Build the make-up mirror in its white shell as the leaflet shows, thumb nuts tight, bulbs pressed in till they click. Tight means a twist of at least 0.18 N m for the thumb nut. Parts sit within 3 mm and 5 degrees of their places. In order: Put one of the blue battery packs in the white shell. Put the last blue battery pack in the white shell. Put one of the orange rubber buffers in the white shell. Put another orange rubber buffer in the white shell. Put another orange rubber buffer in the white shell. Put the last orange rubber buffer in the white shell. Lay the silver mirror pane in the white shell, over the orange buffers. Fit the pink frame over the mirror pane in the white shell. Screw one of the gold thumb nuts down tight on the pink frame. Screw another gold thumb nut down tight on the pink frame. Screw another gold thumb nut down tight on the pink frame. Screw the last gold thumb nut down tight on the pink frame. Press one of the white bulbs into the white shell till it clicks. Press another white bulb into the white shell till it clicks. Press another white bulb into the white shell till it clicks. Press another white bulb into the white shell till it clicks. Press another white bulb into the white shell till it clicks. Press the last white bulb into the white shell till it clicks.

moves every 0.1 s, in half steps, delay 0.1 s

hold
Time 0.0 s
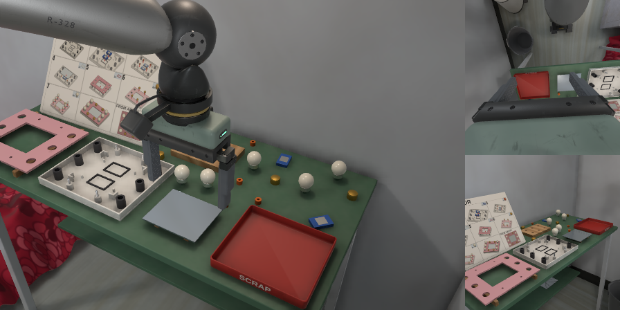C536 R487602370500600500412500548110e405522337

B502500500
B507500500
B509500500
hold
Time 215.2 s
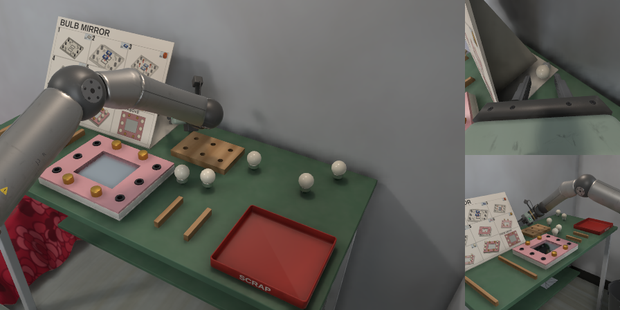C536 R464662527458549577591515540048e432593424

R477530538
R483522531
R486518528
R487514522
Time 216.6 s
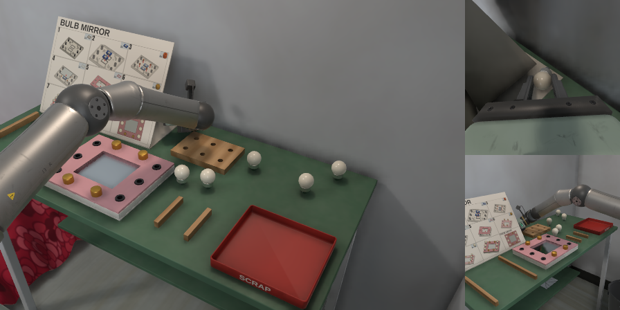C536 R458670537458548577591515540036e432603427

R510480482
R517470467
R524468456498500500500
R528462447489500502500e497452485
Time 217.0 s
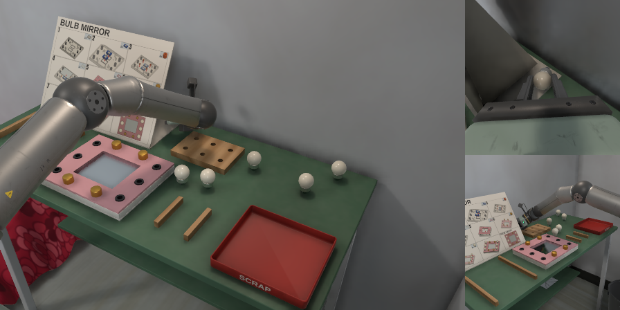C536 R461665531459548577591515539036e432594425

R527460440479500504500e493454486
R525456430459502508500e489454485
R522458417441506510500e484460488
R500470404430508509500e471462494
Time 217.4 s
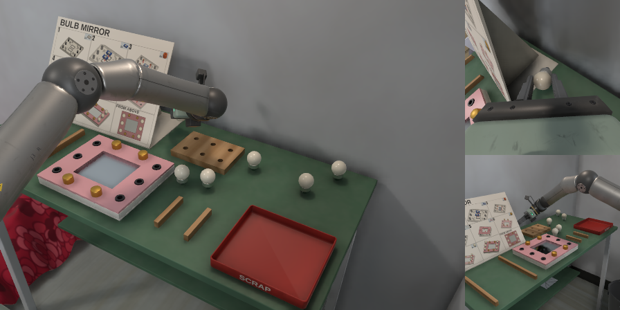C536 R467655517457563565590527533036e429584421

R481484391427508509500e458466497
R468490385425510504500e451470502
R462494383424512502500e448478503
R459494385424514500500e447488507
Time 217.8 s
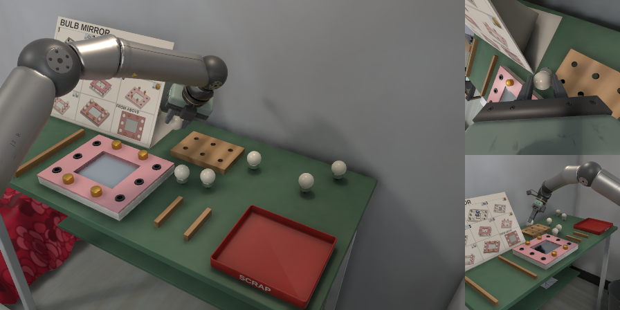C536 R463652492458587527590542506036e419576421

R463498390427514497500
R470514414435512496500
R482532443448508495500
R492526472470504498500
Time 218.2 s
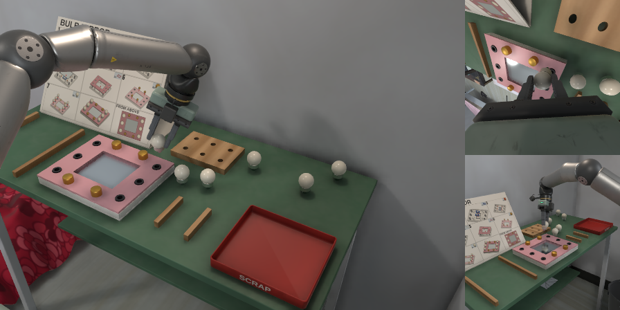C536 R456653471461591486590535476036e411579424

hold
R500502498498500500500
hold
hold
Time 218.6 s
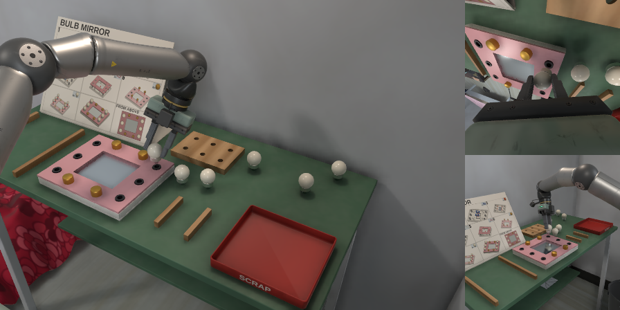C536 R455656469461590478591532473036e411581425

hold
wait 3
R500508500
R500516500
R500512500
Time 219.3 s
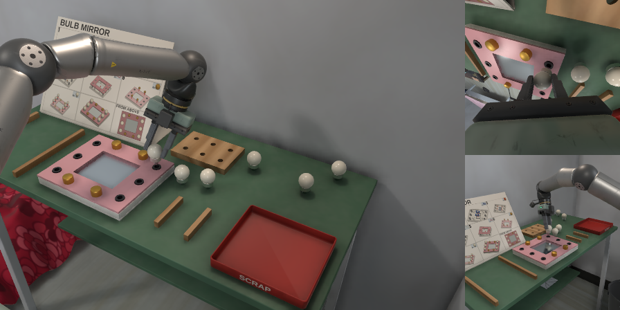C536 R455657469461590478591532473036e411581425

R500504500
hold
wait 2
R500502500
R500508500
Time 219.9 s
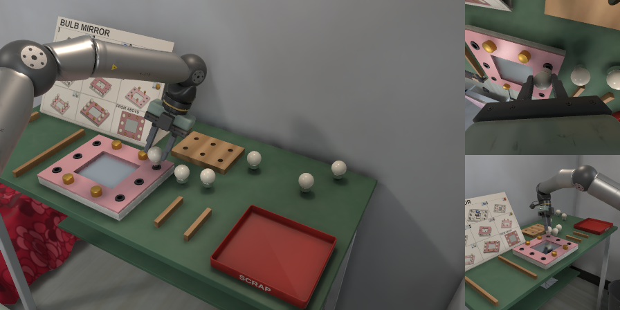C536 R455658469461590478591532473036e411582425

R500512500
R500512500
R500510500
R500510500
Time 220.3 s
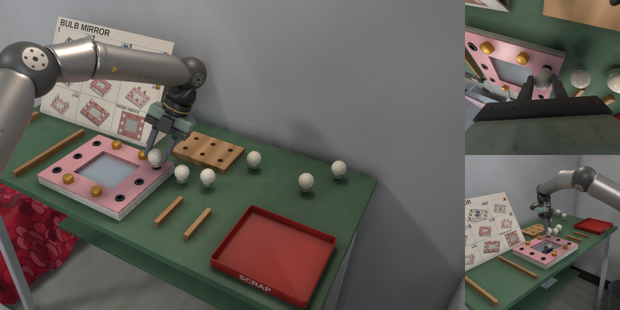C536 R455660469461590478591532473036e411583426

R500510500
R498512500
R498512500
R500500500500500500500
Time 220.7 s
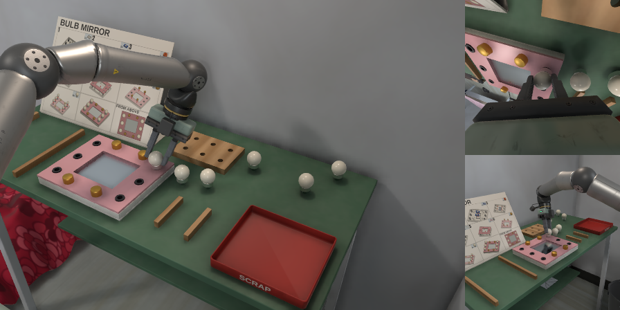C536 R455662469461590478590533473036e412583426

hold
R498500500
hold
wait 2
R498500500500500498515
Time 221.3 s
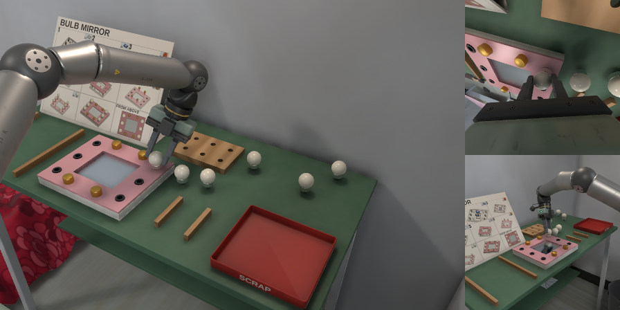C536 R456662469461589479590533472036e412583426

hold
hold
R500500500498500500500
hold
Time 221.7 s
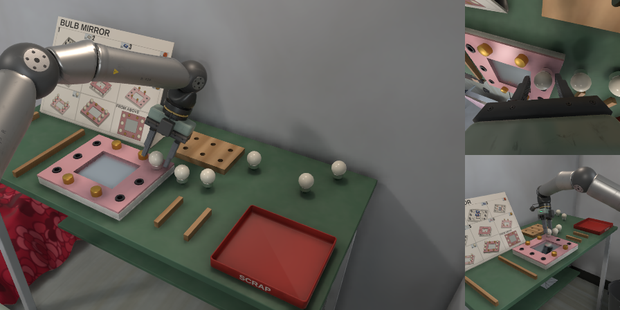C536 R455662469461589478590533472051e412583426

R500482500500500500500
R500456500
R511452494510488494505
R530468486522472484500
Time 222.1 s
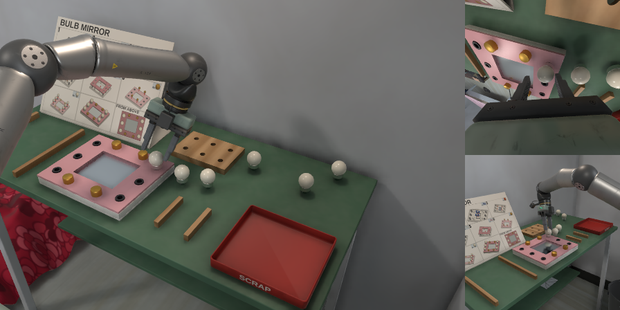C536 R456655469463591480592532477056e411579424

R548484478530454474497
R566498471536440465500
R563506473532440464500
R550508478523452468500
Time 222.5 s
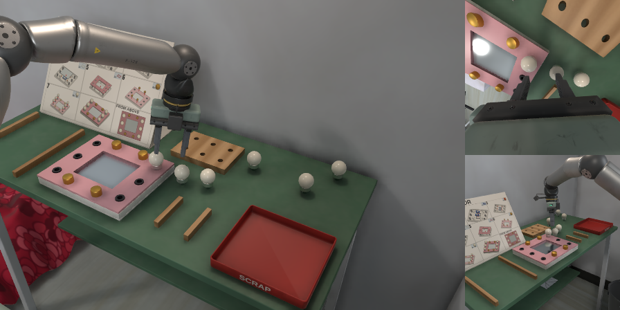C536 R469653463491599495597510521053e404566417

R529508488513470478500
R511502494504488491500e490496498
R502500500
hold
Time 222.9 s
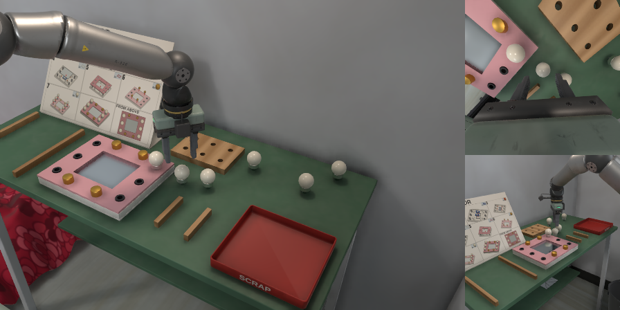C536 R472654462501600500594499535053e402563415

hold
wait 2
R500532500
R502562502
R502566502
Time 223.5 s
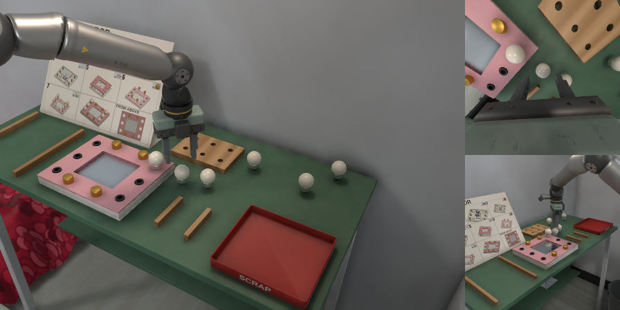C536 R472659462501600500594500535053e403566417

R500550500
R500528500
R500508500
hold
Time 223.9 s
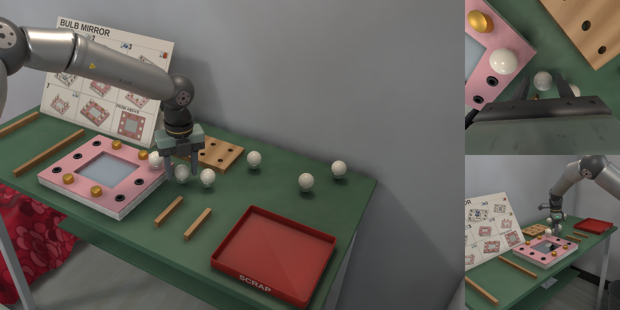C536 R473668462501600500594499534053e404569419

R500500500500498500472
R500500500
hold
hold
